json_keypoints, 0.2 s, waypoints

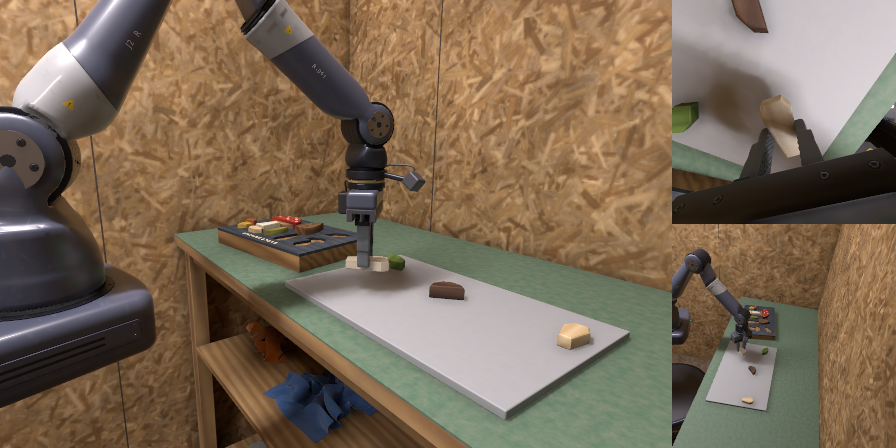R 484 -200 72, 0 0 -100, -89 -47 0, 29. Camera -89 -609 286, 75 62 -22, 64 -77 0
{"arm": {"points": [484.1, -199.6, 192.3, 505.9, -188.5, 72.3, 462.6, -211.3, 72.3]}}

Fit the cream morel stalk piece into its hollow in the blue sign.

{"arm": {"points": [495.1, -167.2, 212.0, 514.9, -162.7, 92.0, 475.7, -172.4, 92.0]}}
